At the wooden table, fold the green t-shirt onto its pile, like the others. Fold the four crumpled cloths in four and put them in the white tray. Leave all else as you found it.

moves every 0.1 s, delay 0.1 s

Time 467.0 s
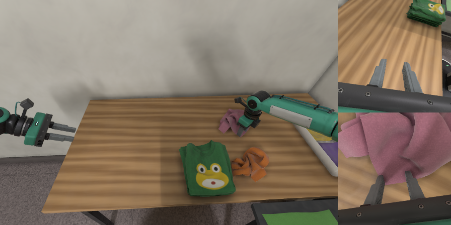C546 R595667375500600500579500561040e637583297 L412624341580557517521500402032e338563248 E497546

hold
R501501499500500500504
R500501499
hold
R500501499500500501495
hold
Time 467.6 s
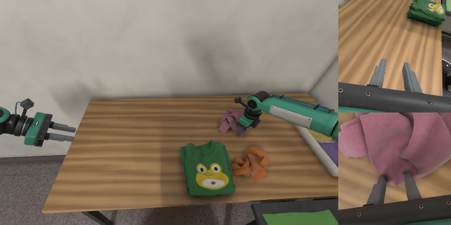C546 R595667375500600500579500561029e637583297 L412624341580557517521500402032e338563248 E497546

hold
hold
R500501499500500500494
hold
hold
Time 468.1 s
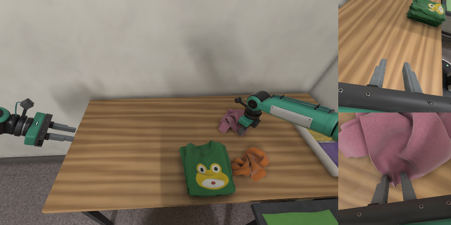C546 R595667375500600500579500561023e637583297 L412623341580557517521500402032e338563248 E497546

hold
R500501499500500500495
hold
hold
hold
R501501499500500500494
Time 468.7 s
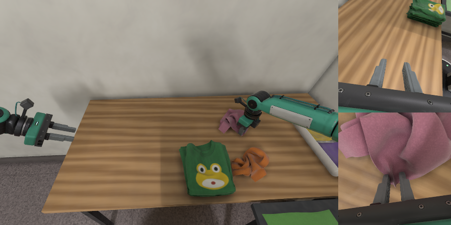C546 R595667375500600500579500561018e637583297 L412623341580557517521500402032e338563248 E497546

hold
hold
hold
R500500499500500500496
hold
hold
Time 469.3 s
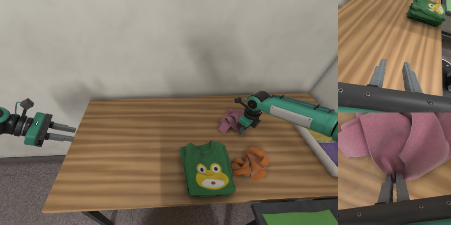C546 R595667375500600500579500561007e637583297 L412623341580557517521500402032e338563248 E497546

hold
R501500499500500501495
hold
R501499499
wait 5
R500494501
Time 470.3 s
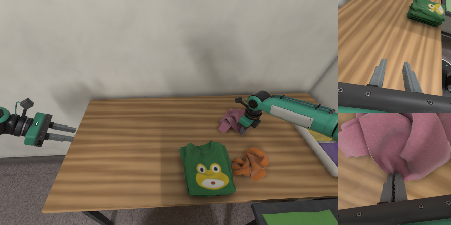C546 R595667375499600500579501561002e637583296 L412623341580557517521500402032e338563248 E497546

R500488502500499500500
R500480503500498500500
R499473504500498500500
R499467505500498500500
R499463506500498500500e500485505
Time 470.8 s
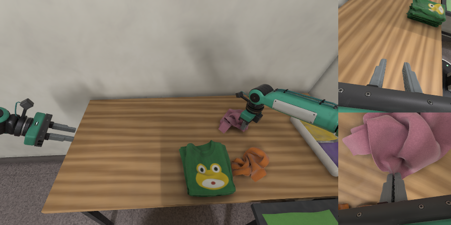C546 R594656377499600500577500563002e638579297 L412623341580557517521500402032e338563248 E497546

R500463506500498500500
R499463506500498500500
R499463506500496499500
R499462506500494498500
R499460506499493498500
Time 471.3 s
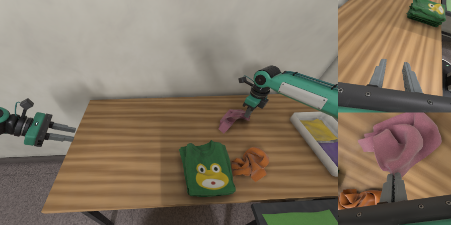C546 R594637380501600501573499568002e638572299 L412623341580557517521500402032e338563248 E497546

R498458506499493497500
R498456507500494497500e493483511
R498456507500494498500e494481509
R498455507500493498500
R498456506500493497500
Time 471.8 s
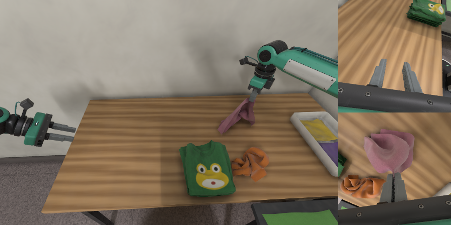C546 R593614384505600500564497576002e636563303 L412623341580557517521500402032e338563248 E497546

R498458505500493497500
R498459505500493498500
R497462503499493498500
R497466501499493498500
R495469500500493498500e492483507
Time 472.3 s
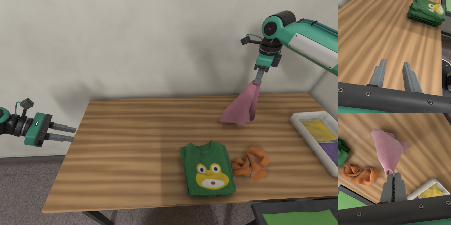C546 R591594386509600500554495584002e632556307 L412624341580557517521500402032e338563247 E497546

R493470498500493498500e492485507
R490470497499493498500e490483508
R486471496499493498500e489478508
R483472496499493498500e488475507
R482473495500493498500e488473506
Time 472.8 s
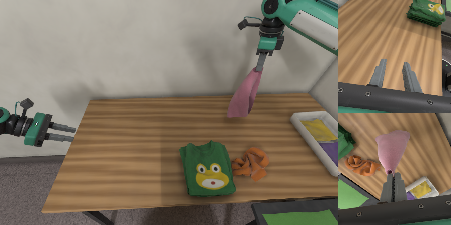C546 R585579385513599500543494590002e628545309 L412624341580557517521500402032e338563247 E497546

R480477495499493498500e487473505
R479480494499493498500e486474505
R478486495499493498500e486476504
R478491495499493499500e486481505
R476495494499494499500e486488507 L502498500500500499500
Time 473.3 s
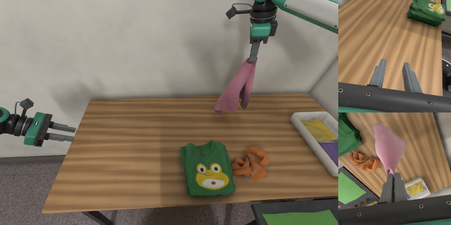C546 R574570383517599501531494595002e622532311 L412623341580557517521500402032e338563247 E497546

R474497493500495499500 L504498500501500498500
R470499493500495499500 L506498501501500498500
R467499492499496500500 L508499502501500498500
R463499491499496500500e477491512 L511498504500500498500
R460500491499496499500e474484510 L514498505500500498500
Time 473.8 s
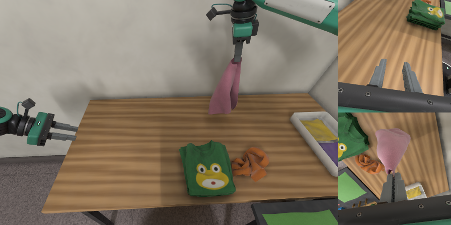C546 R557570380518598501523495597002e614529316 L415623342582554518521500402032e339564249 E497546

R458499491499495499500e471485511 L516497506501500498500
R457498490499496500500e470491513 L517497506501500497500
R456499490499496500500e468495514 L518497506
R455499490499496500500 L519496507501500498500
R455499490499495499500 L520496507501500498500
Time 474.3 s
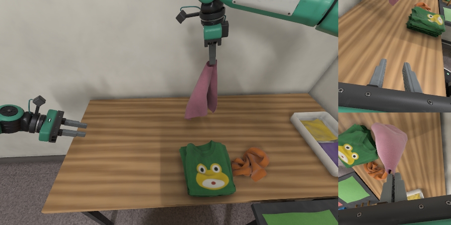C546 R534570376520598500515497599002e599524322 L424622346585550518521500402032e340566255 E497546

R455499489500495499500 L520496507501500497500
R457499489500496499500e464497510 L520496507
R459499490499496500500e465497508 L519496507501500498500
R461499491499496500500e465498507 L519496507501500498500
R464499491499495500500 L518497506500500497503
